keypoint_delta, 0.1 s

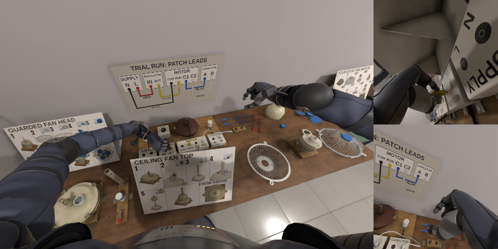R 251 341 412, -26 92 30, 0 -31 95, 14, tips 15 26 125, 15 68 126, 7 43 74, -10 40 66, -21 39 60. L -102 640 372, 74 62 27, -41 10 91, 0, tips 13 -37 123, 16 -57 126, 7 -45 63, -10 -43 56, -22 -42 51. Base. Head 0 50. Camera 714, 0 76 65, 100 0 0

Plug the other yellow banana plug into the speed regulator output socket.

R499500502501499504501502496t500500500i500500500m500500500r500500500l500500500 L499507506498501502502500494t508465482i508539477m500500501r500501500l500500500 B500500500 E500500
